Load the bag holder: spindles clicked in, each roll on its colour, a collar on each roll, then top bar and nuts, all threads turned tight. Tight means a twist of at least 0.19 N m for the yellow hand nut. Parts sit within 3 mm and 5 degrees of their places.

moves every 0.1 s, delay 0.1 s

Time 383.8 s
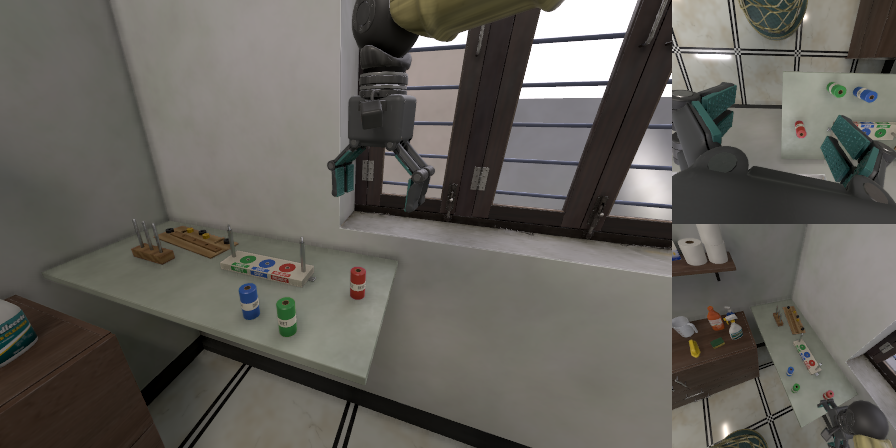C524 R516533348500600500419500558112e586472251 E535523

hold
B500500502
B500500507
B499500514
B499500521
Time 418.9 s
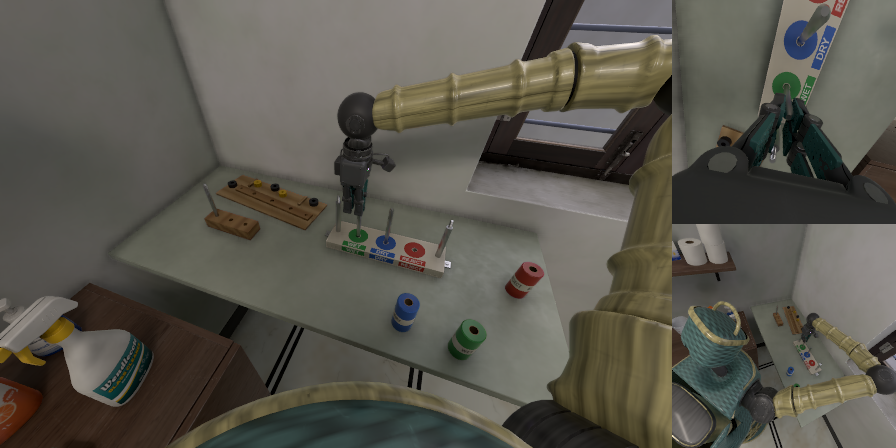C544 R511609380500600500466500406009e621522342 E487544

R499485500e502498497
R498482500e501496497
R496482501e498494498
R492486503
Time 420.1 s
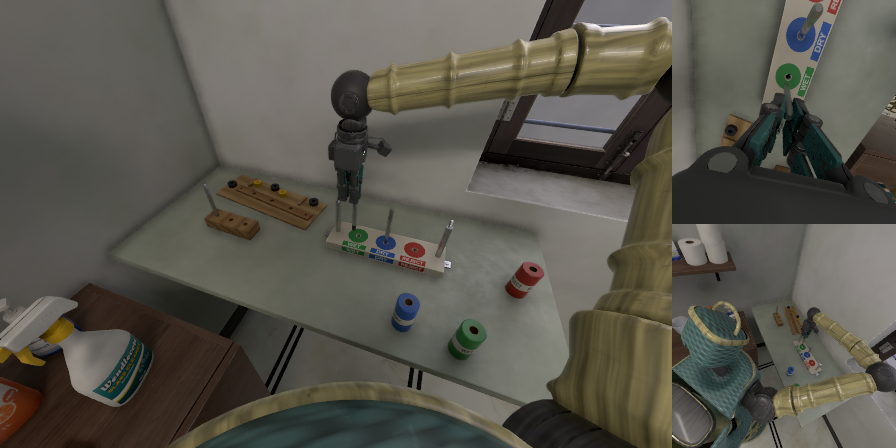C544 R509601381500600500466500406009e620519341 E487544

R506512498
R502514499e504508502
R500515499e501508504
R500515500e500507504
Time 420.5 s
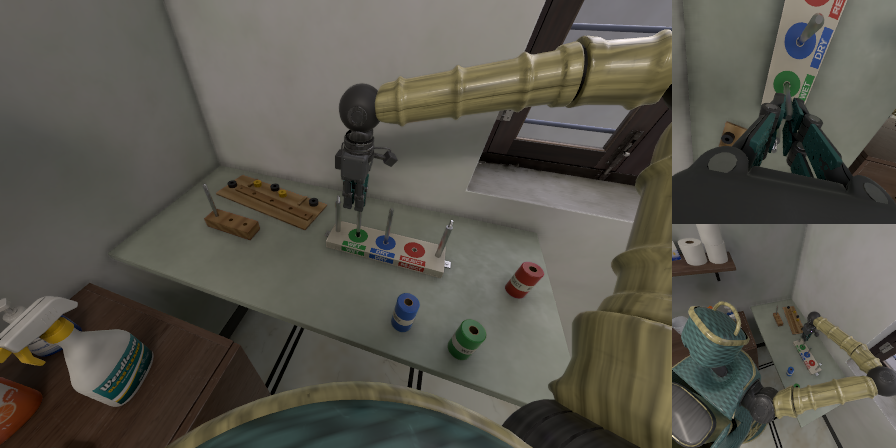C544 R512606380499600501466500406009e622522341 E487544

R500514500
R500513500
R500517500
R500518501
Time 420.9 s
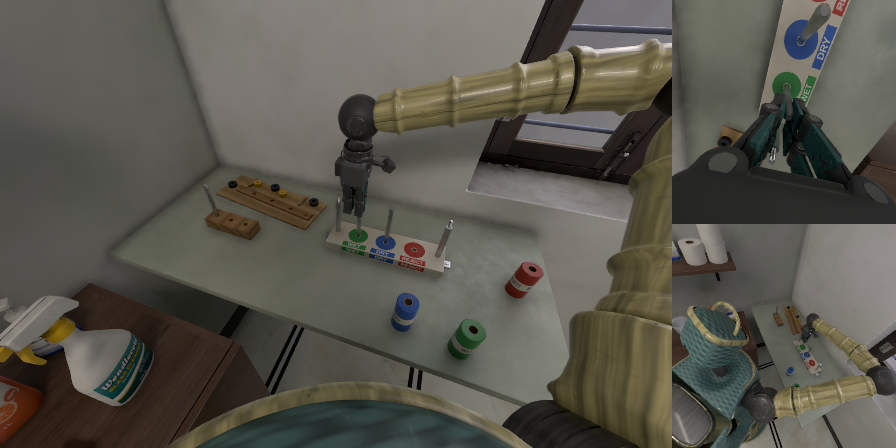C544 R512610381500600501465501406009e621523343 E487544

R501518501
hold
hold
R500512500
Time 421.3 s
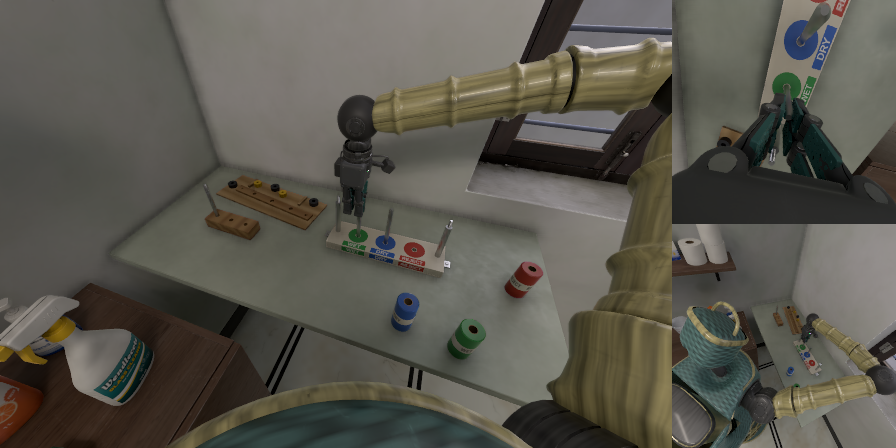C544 R512610381500600501465501406009e621523343 E487544

R500507500
R500503500
R499499500
R499498500
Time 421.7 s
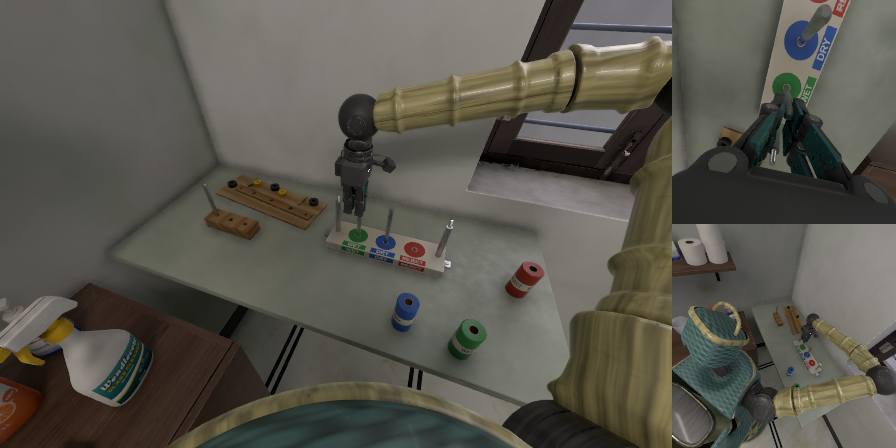C544 R512610380500600501465501406009e622522342 E487544

hold
hold
R499498500500500501522
hold
hold
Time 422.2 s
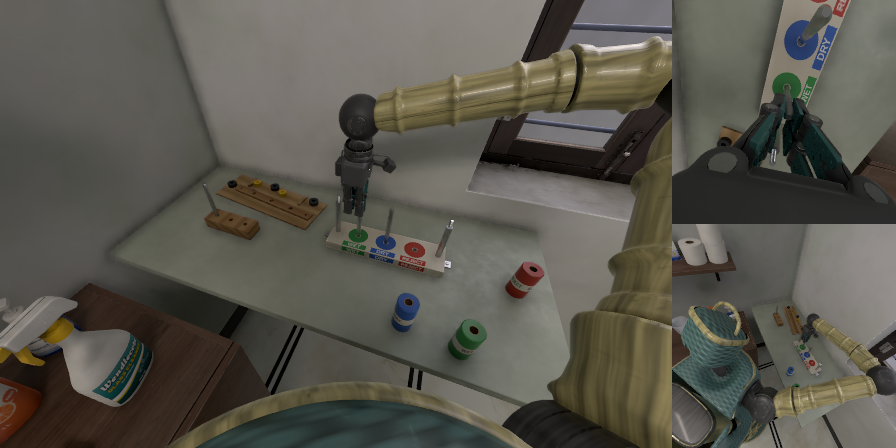C544 R512610380499600501465500406012e622523342 E487544

hold
R500494499
R499484499e502497497
R495471500e498492497
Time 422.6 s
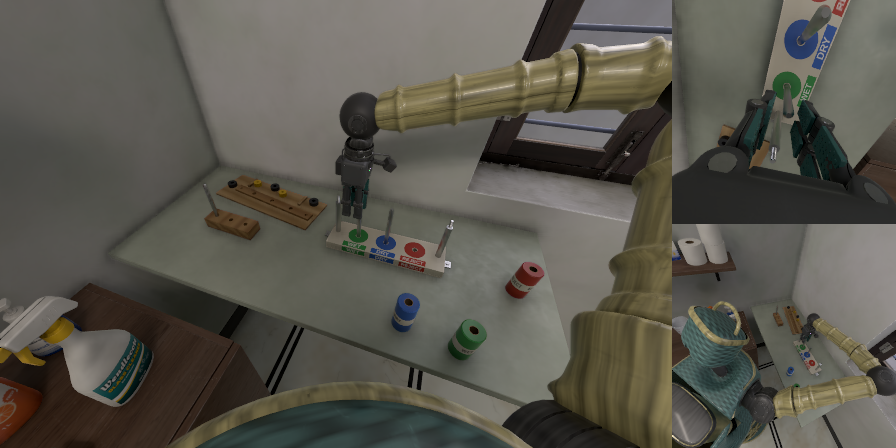C544 R512609380499600501466500406032e622522341 E487544

R489462502e491485498
R476464504e480481503
R462476506500500499500e464481512
R452488508e455485518
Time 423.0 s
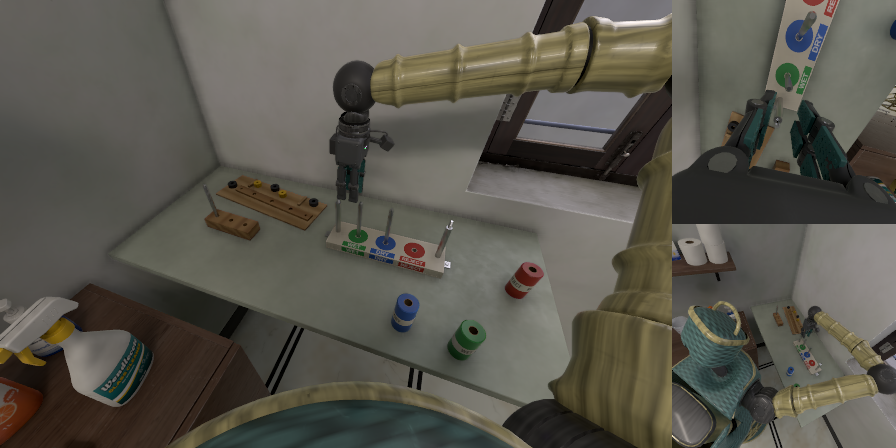C544 R506595381498600501465500406032e618517341 E487544

R449495509e452489520
R449499509e452492520
R450501508e452495518
R449501508e452497516
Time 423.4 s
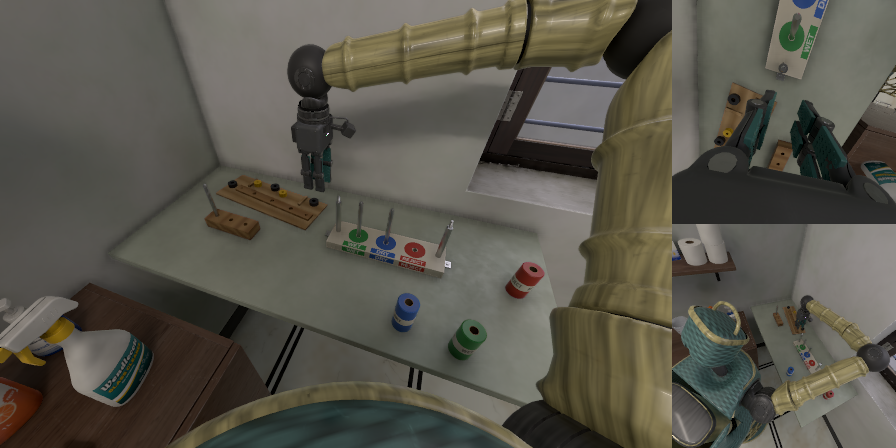C544 R486591385500600500465500406032e598511349 E487544

R449501509e452499515
R449500509e451499513
R449501509e451501511
R449501509e451503510
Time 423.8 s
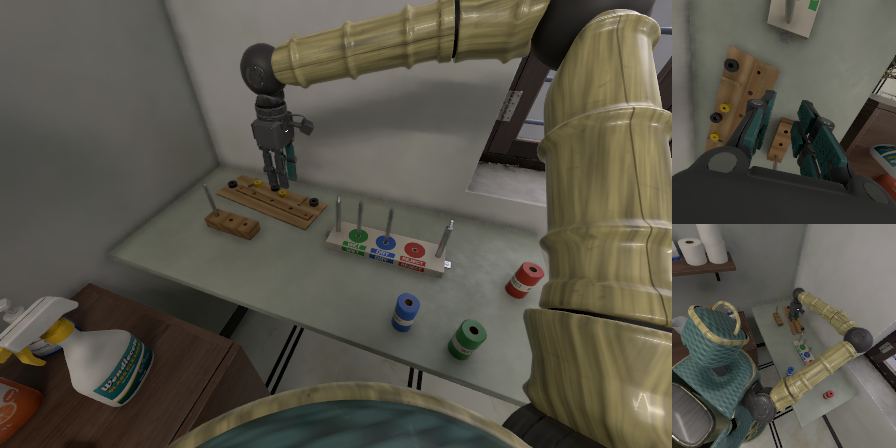C544 R464591389500600500465500406032e577510356 E487544

R450501509e451504508
R450501509e451505506
R450501509e451507505
R450501509500500500500e450509504
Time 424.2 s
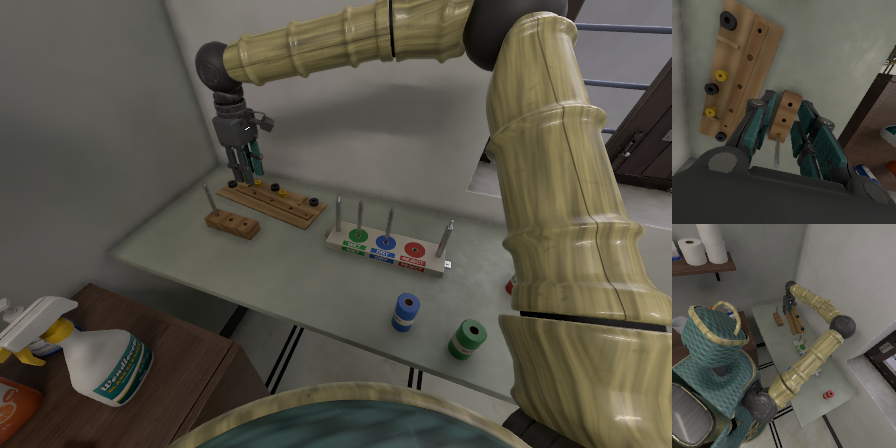C544 R442591393500600500465500406032e555512359 E487544

R450502509e450510502
R450503509e450512500
R451504509e451514498
R459505507e458514498
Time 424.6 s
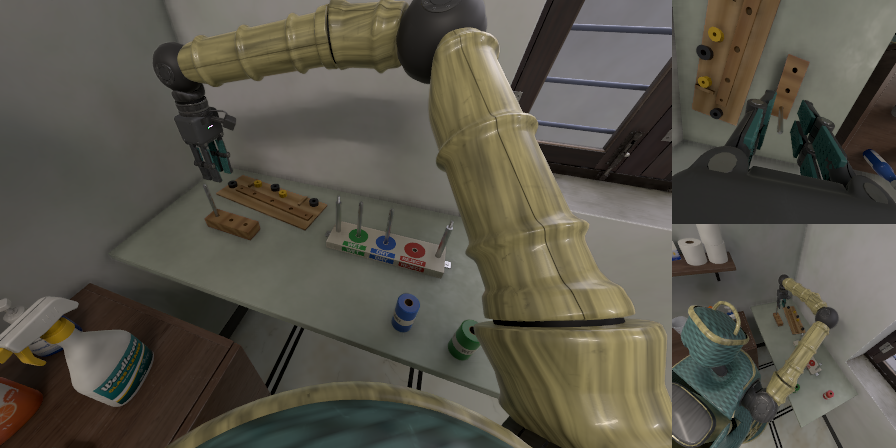C544 R420592397501600499465500406032e532516360 E487544

R470506506
R483505504
hold
R500500501
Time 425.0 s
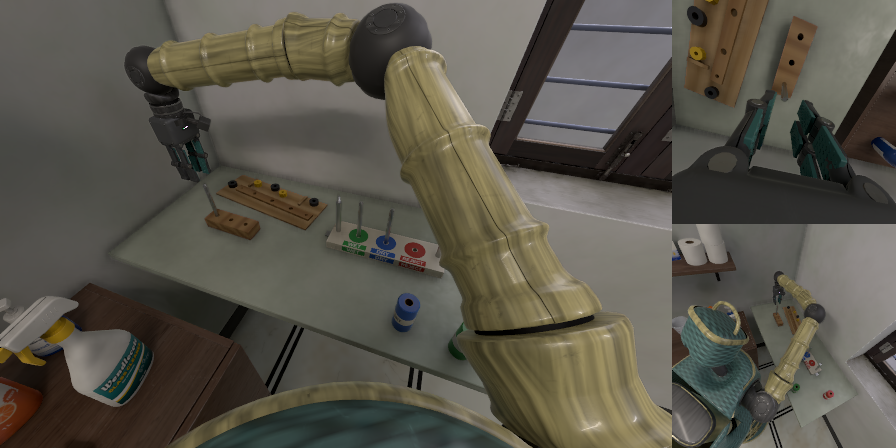C544 R406594400501600500465500406032e518521359 E487544

hold
hold
R499510501
R499521501
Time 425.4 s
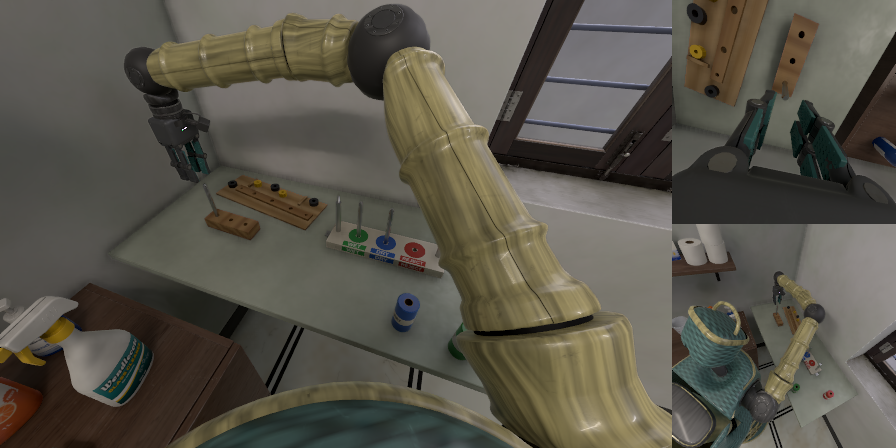C544 R406595400500600500465500406032e518522359 E487544

R500529501
R500530501e500515507
R500525500
R500517500
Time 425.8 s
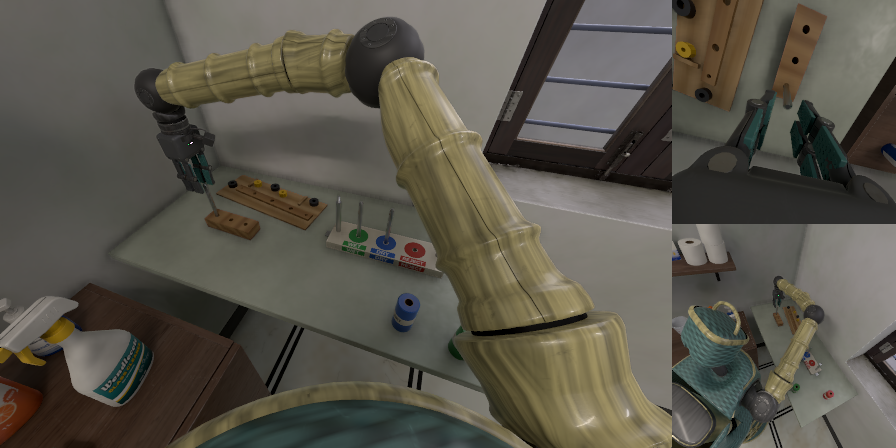C544 R406605401500600500465500406032e517526361 E487544

R500508499
hold
R500500500
hold
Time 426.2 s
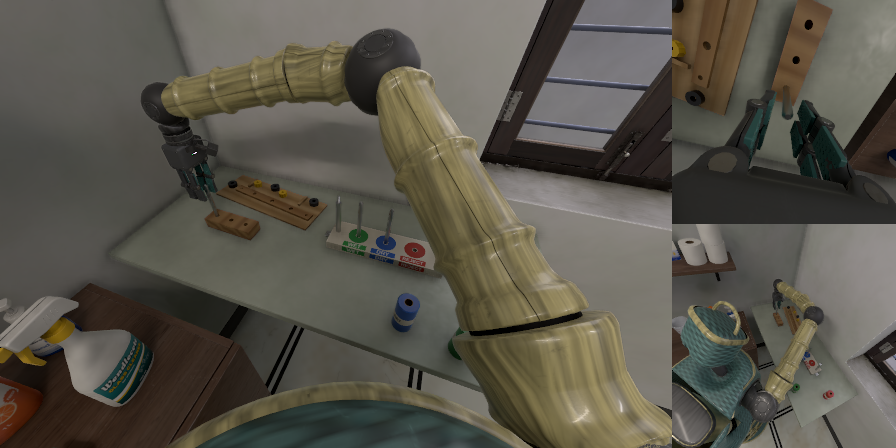C544 R406610400500600500465500406032e517528362 E487544

hold
hold
R500499499500500500468
hold
R500500500
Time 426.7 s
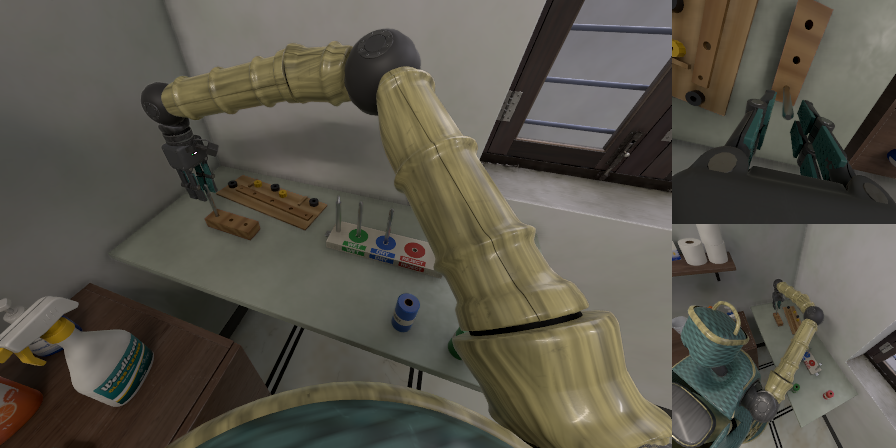C544 R406610400500600500465500406029e517528362 E487544

hold
hold
hold
R500494500
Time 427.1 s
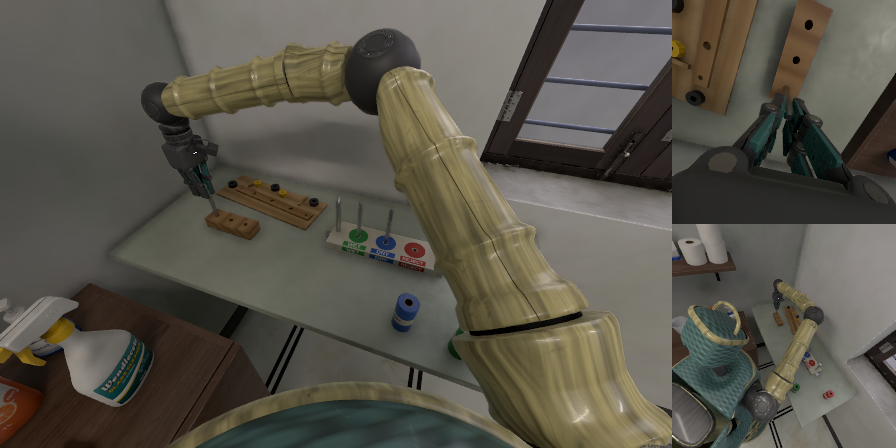C544 R406610400500600500465500406009e517528362 E487544

R500482500
R503468499e505487496
R507457498e510483495
R518456496
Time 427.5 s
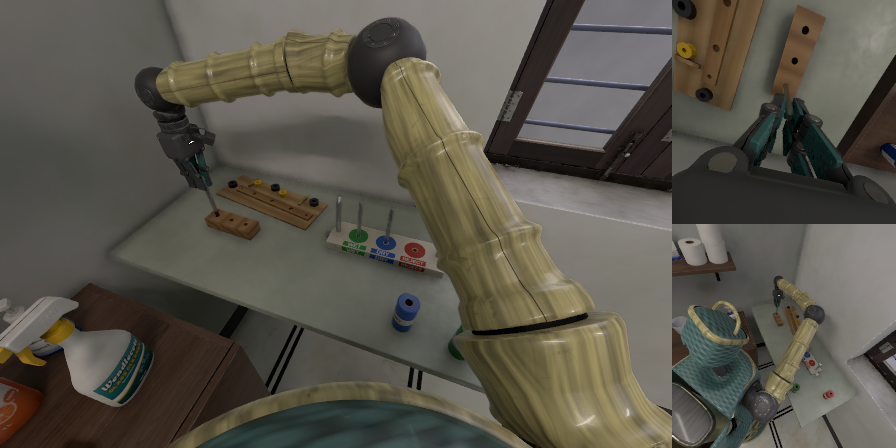C544 R407601400500600500465500406009e518525361 E487544

R532464492
R542472489
R547477489e549481498
R549481489e551486498
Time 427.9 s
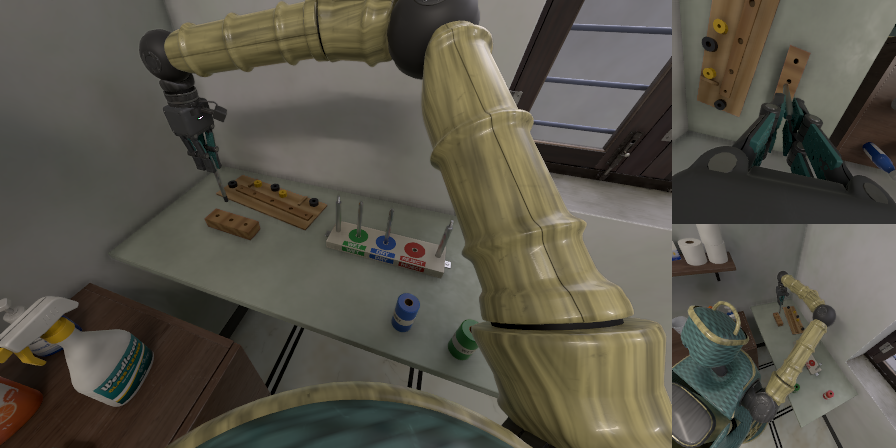C544 R421586397500600501465501406009e531514359 E487544

R550485489e551487496
R551486489e551487494
R551487488e550489492
R551488488e550491490
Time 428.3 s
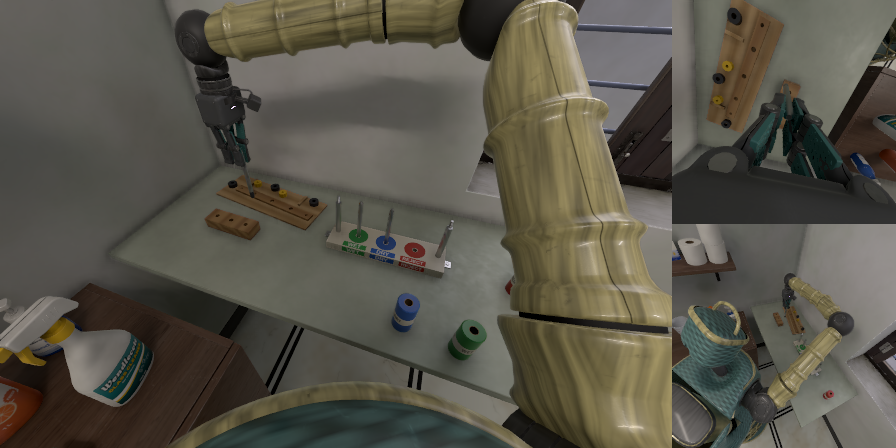C544 R443579392500600501465501406009e554508357 E487544

R551489488e550494489
R551489488e550495488
R551489488e550497486
R551489488e549499485
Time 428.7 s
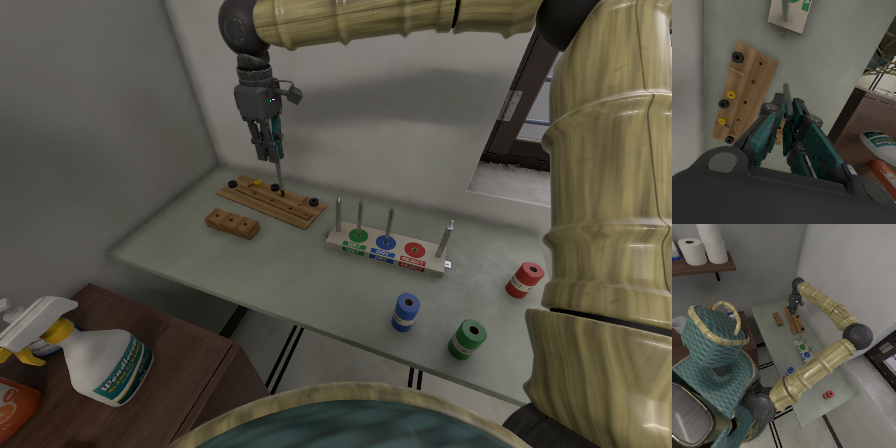C544 R465574387500600501465500406009e576504352 E487544

R551490488e549501483
R551490489e549502482
R551489489e548504480
R552490488e547506479
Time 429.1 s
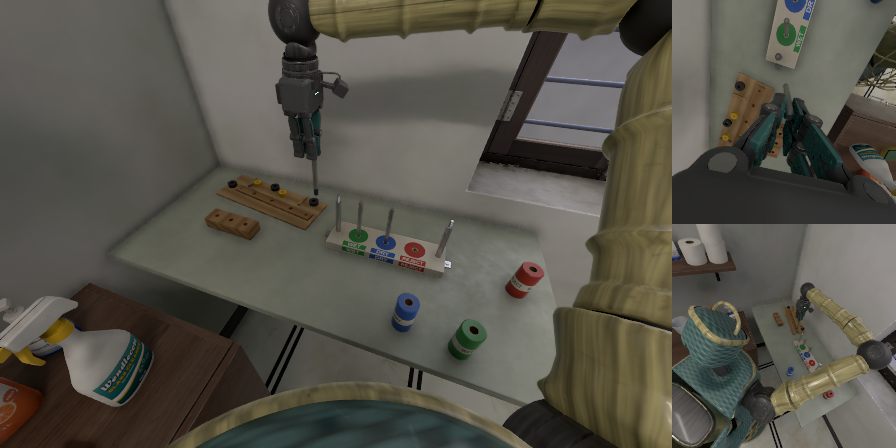C544 R487569381499600501465500406009e598504344 E487544

R552491488e547509478
R552492488e546511477
R551495488e545515477
R551500488e545518476
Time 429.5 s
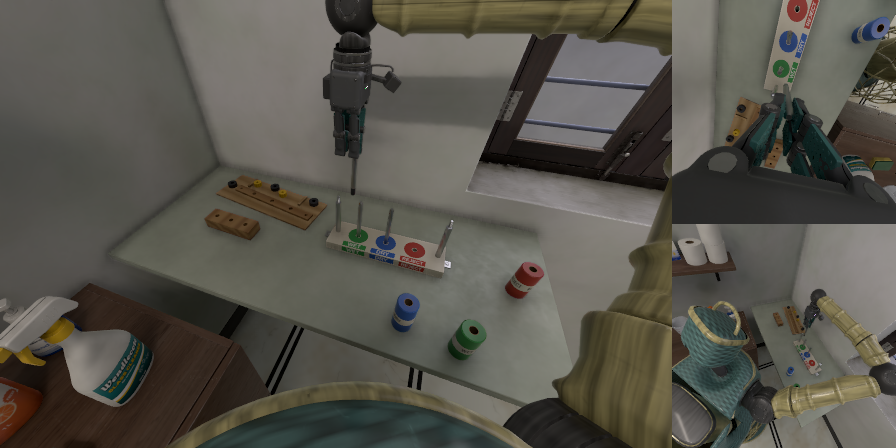C544 R509566376499600500465500406009e619508334 E487544

R551506488e544522476
R550514489e542526477
R546523490e539529478
R540532491e534532482
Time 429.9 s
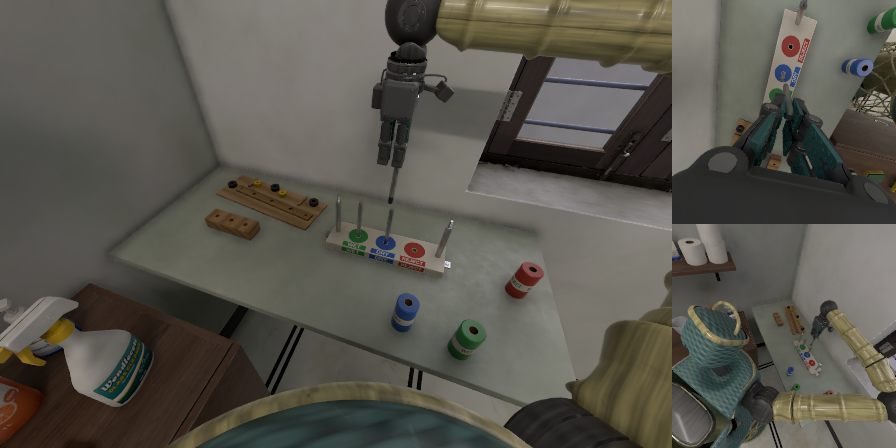C544 R531570371499600500465500406009e638518324 E487544

R532540493e528532486
R523546495e521530491
R515549497e515526495
R508543498e509520499
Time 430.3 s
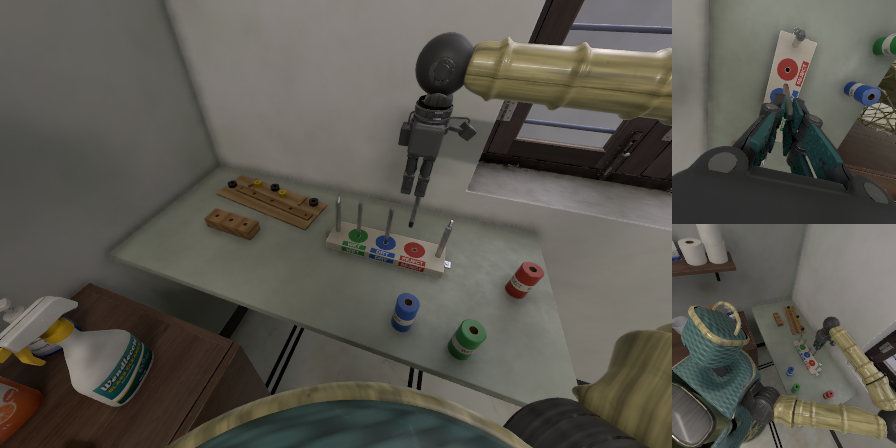C544 R543588368500600500465500406009e651531317 E487544

R503533499
R500520499
hold
hold
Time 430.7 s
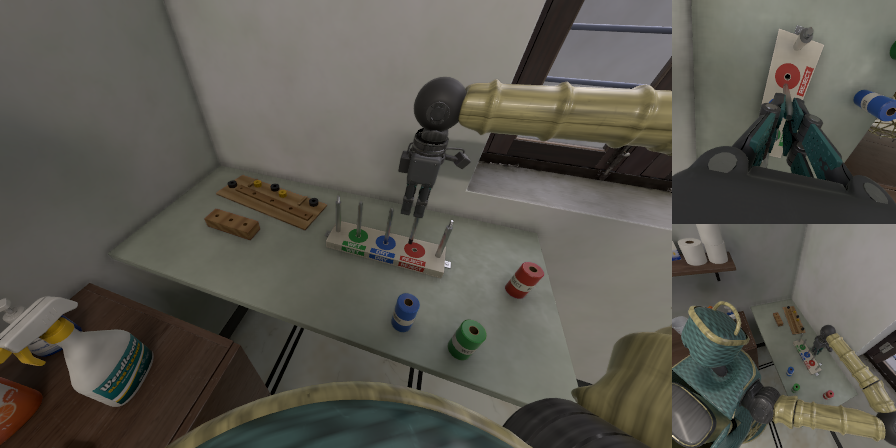C544 R545600368500600500465500406009e654538317 E487544

hold
hold
R505505499
R510509497
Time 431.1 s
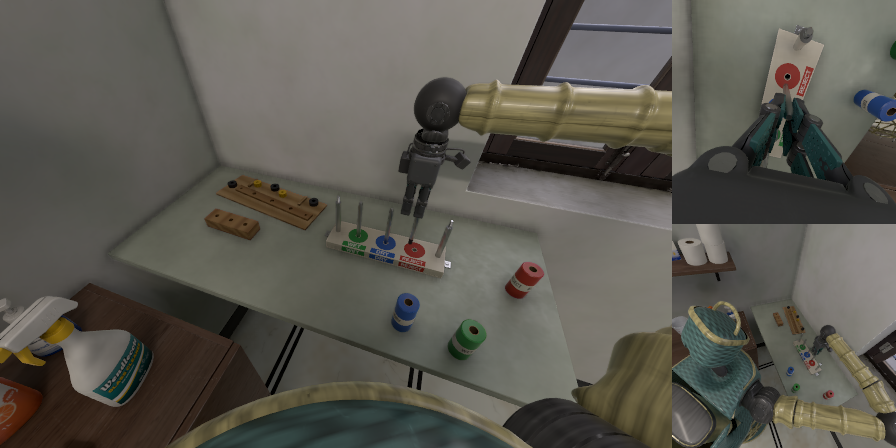C544 R545600368500600500465500406009e654538317 E487544

R509511497
R506512498
R502514499
R500514499
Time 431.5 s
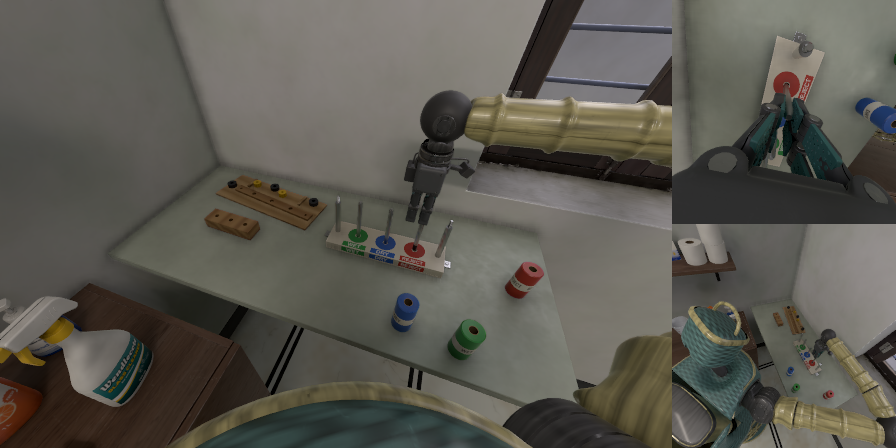C544 R549606367500600500465500406009e657542315 E487544

R500514500
R500513500
R499513500
R499516500
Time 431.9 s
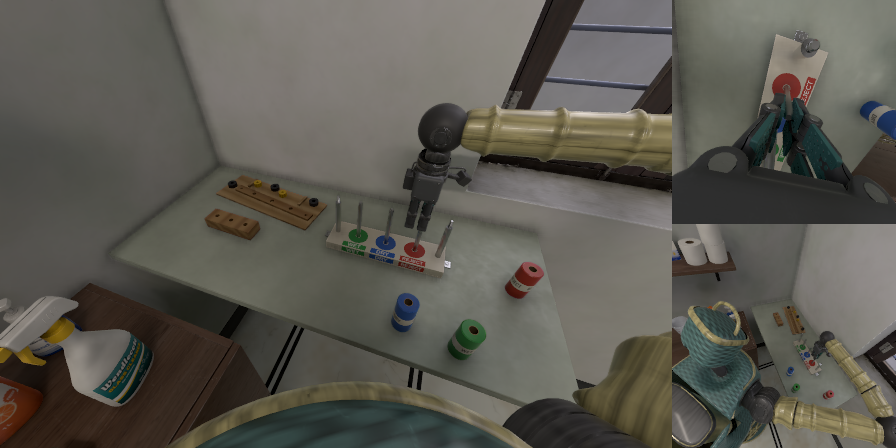C544 R549610367501600500465500406009e656542316 E487544

R500517500
hold
hold
hold
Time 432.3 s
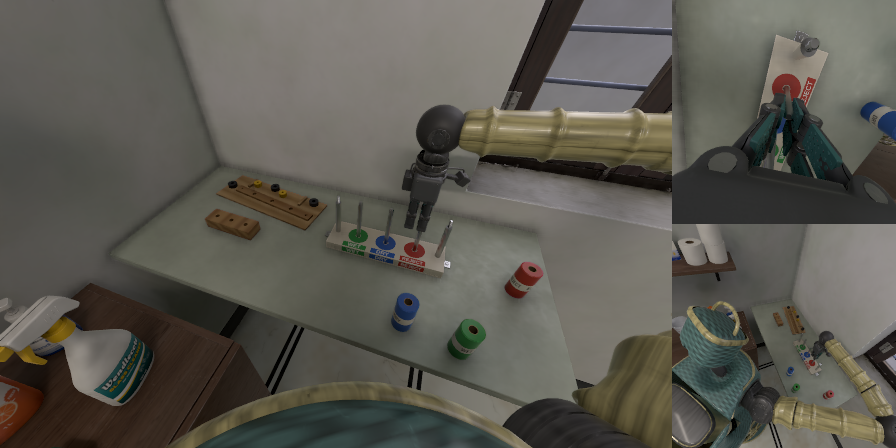C544 R549610367501600500465501406009e656542317 E487544

R500511501
R500506501e503508499
R500502501
R500498501
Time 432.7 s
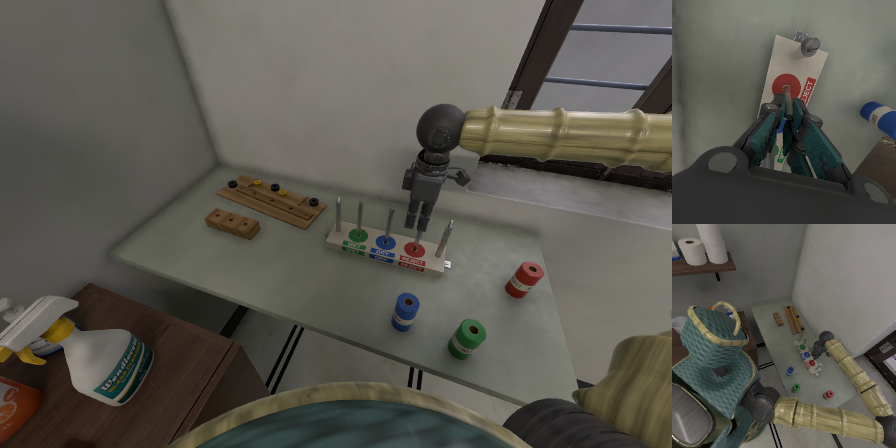C544 R549610367501600500465500406009e656543316 E487544

hold
hold
R500498501500500500540
R500498501500500500540
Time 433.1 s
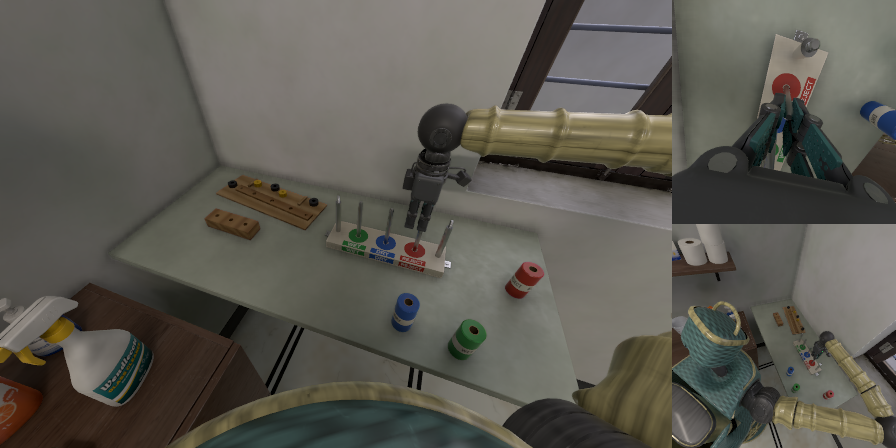C544 R549610367500600500465500406009e657543316 E487544

R499498500500500501540
R499499499500500501530
hold
hold
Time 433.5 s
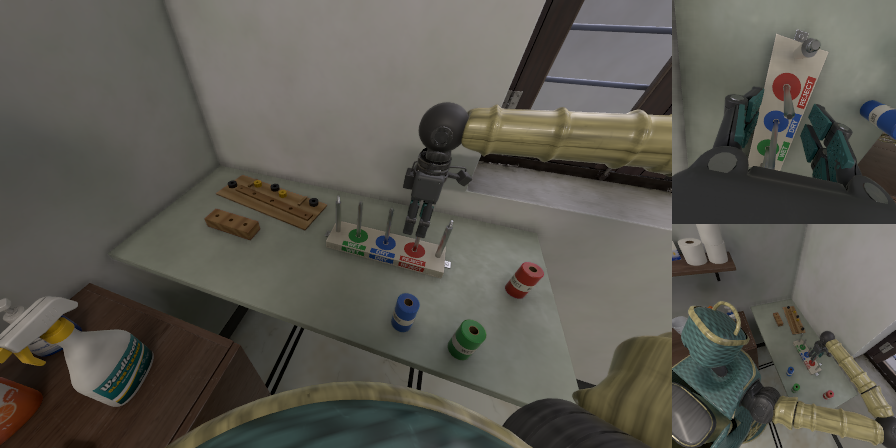C544 R549610367500600500465500406060e657544315 E487544

R499496500
R500488500
R500480500
R499473499
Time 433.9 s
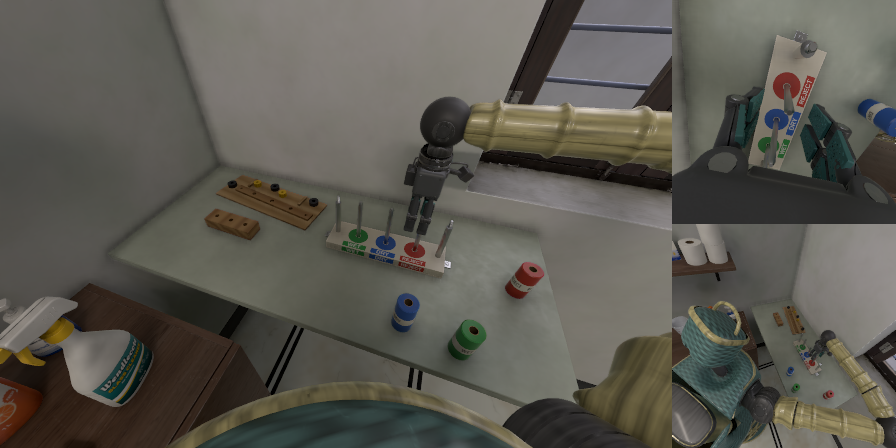C544 R549605367500600500465500406060e657542314 E487544

R499473499
R499479500
R499488500
R499495500
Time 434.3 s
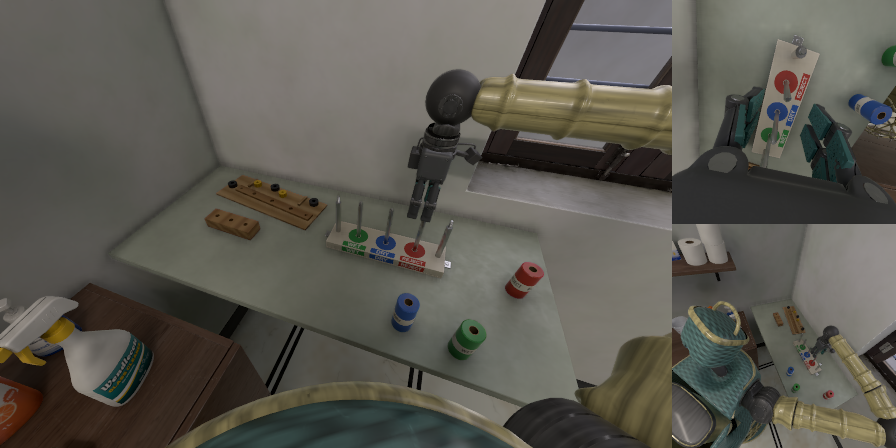C544 R549596367500600500465500406060e657539314 E487544

hold
hold
hold
B497500500
B487500500
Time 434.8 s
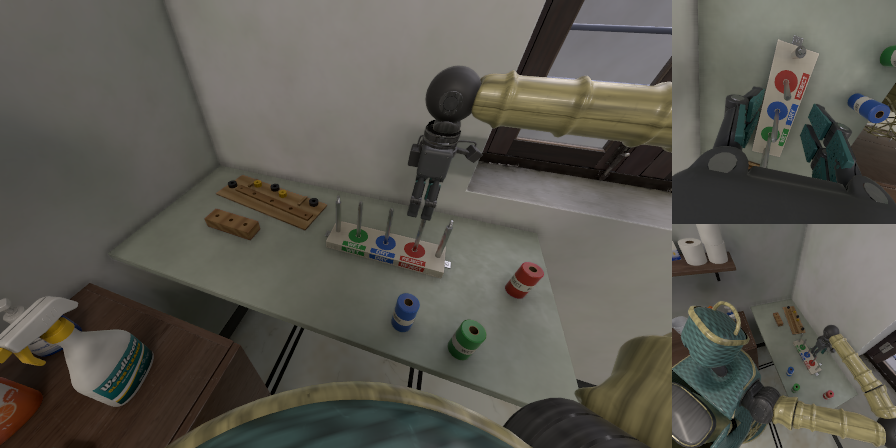C544 R549596367500600500465500406060e656539313 E487544

B474500500
B462500500
B452500500
B444500500
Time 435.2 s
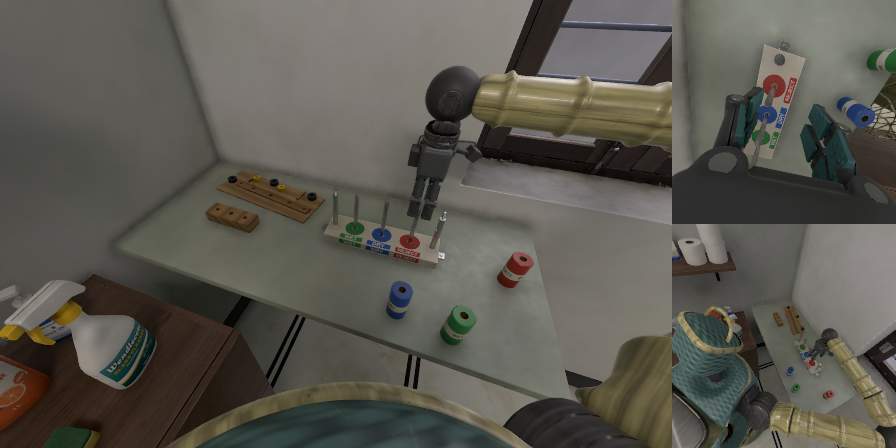C544 R549596367500600499465499406060e656538313 E487544

B439500501
B438500500
B440500500
B446500500
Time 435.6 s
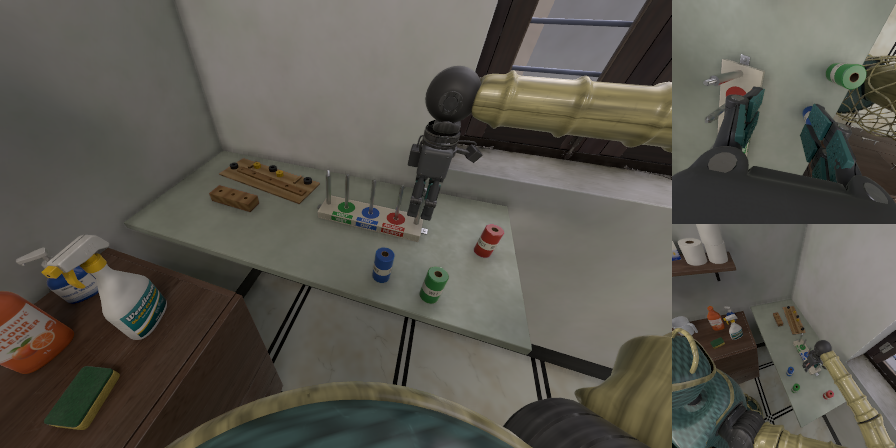C544 R549596367500600500465499406060e656539314 E487544

B455500500
B466500500
B479500500
hold
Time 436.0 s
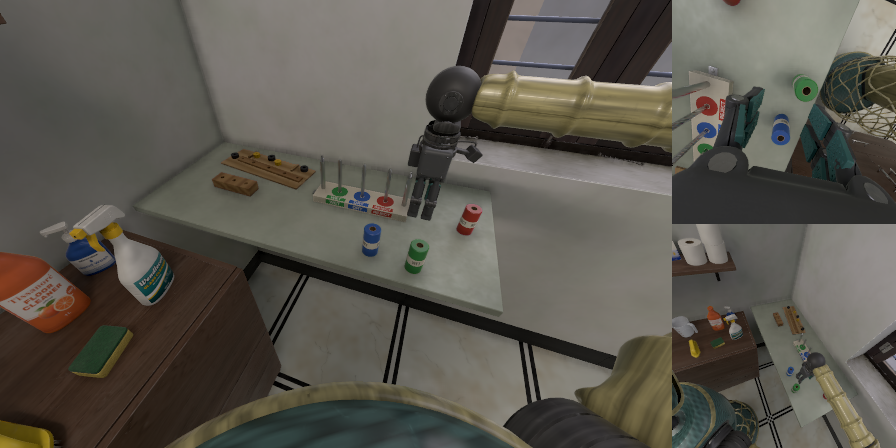C544 R549595367500600500465500406060e656539314 E487544

R499501502500500499500
hold
hold
hold
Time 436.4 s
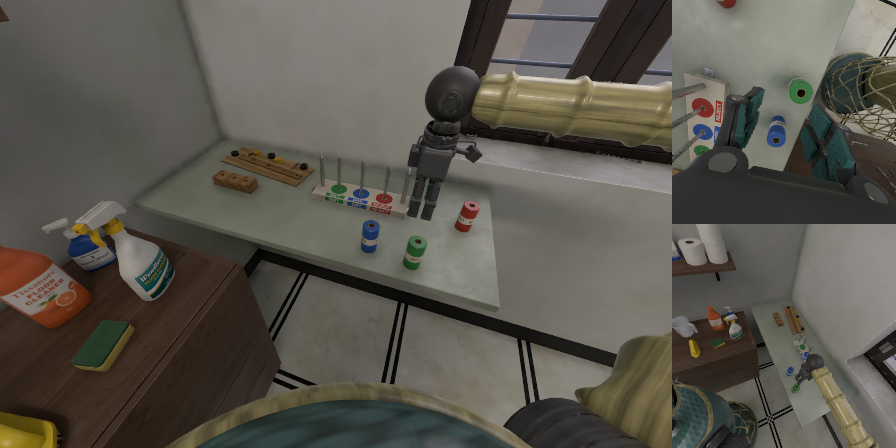C544 R549596367500600500465500406060e656538313 E487544

hold
hold
R500500500
hold
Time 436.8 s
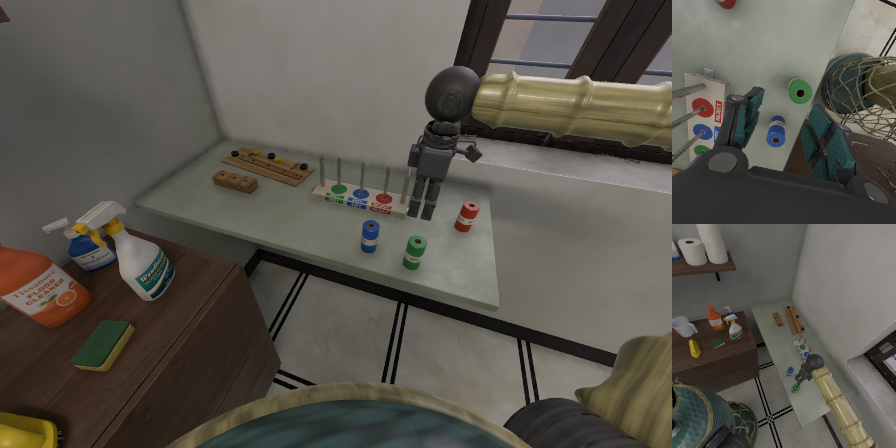C544 R549596367500600500465500406060e656538313 E487544

hold
R500506495
R501514490
R502523485
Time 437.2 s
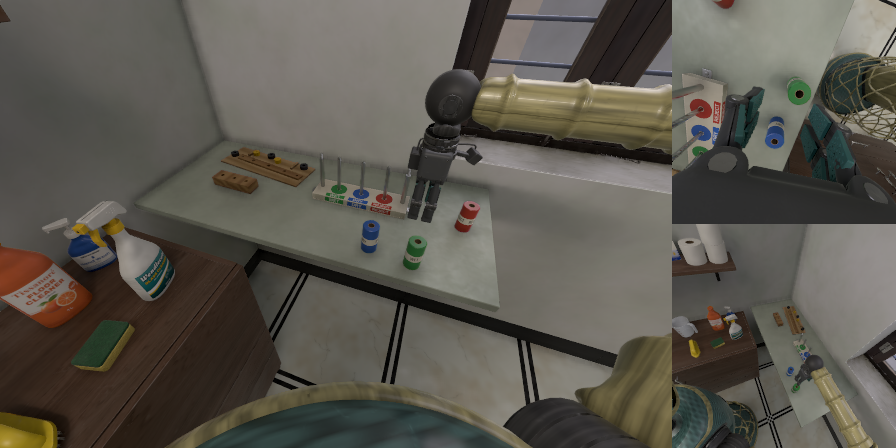C544 R549599365500600500465500406060e657540313 E487544

R502529484
R501526487
R500518491
R500509496
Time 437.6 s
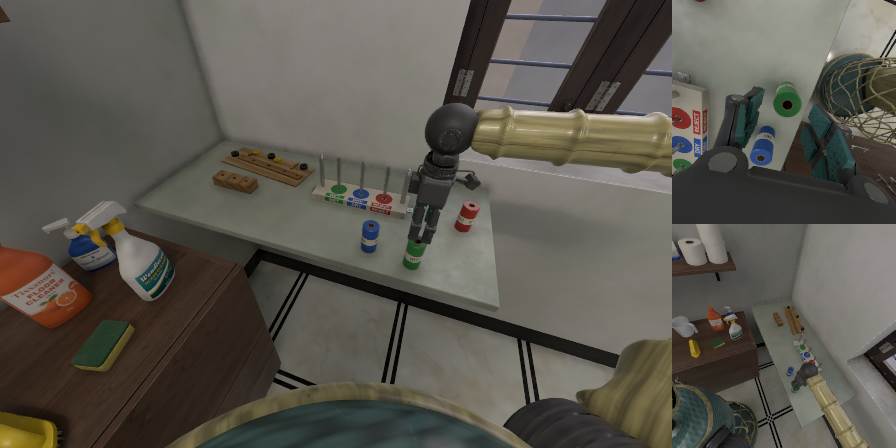C544 R550608360500600500465500406060e659544311 E487544

hold
hold
hold
R499509499
R498518498
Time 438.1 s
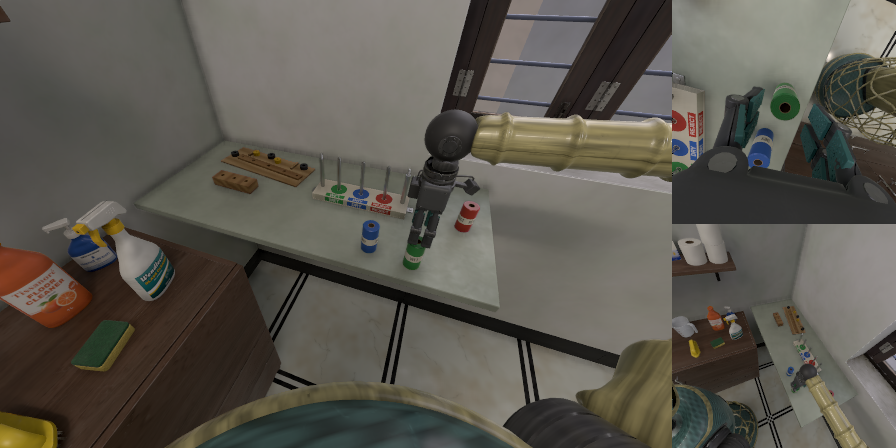C544 R550610359500600500465500406060e660544311 E487544

R498525498e501510504
R499526499
R500522500
R500514500
